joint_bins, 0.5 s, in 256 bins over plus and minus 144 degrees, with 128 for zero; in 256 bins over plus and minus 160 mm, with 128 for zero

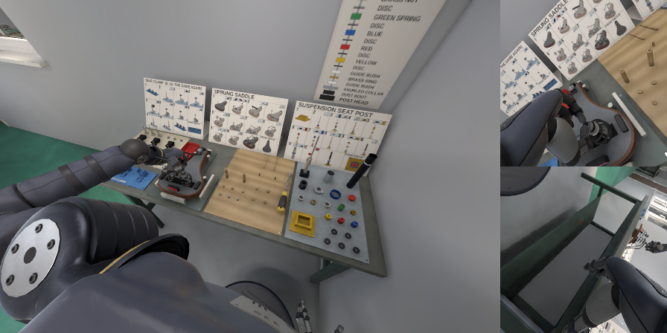R joints -50 12 -5 100 125 -31 135, 229 -164 702, 95 -2 -30, -5 98 -22, 96, tips 15 -12 123, 21 106 124, 4 106 125, -13 107 122, -28 104 102. L joints 114 121 -127 124 54 -50 28, 343 505 929, 0 0 -100, -97 -24 0, 0, tips 18 -35 106, 19 -55 108, 7 -45 63, -10 -43 56, -22 -42 51. Torso joints 739. Head 32 49. Camera 117 41 1448, 56 35 -75, 52 -85 0

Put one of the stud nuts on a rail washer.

128 128 128 128 128 128 128 255 128 128 128 128 128 128 128 128 128 128 128 128 128 128 128 113 122 137 119 163 139 82 1 128 128 128 128 129 127 128 128 128 128 128 128 128 128 128 128 128 128
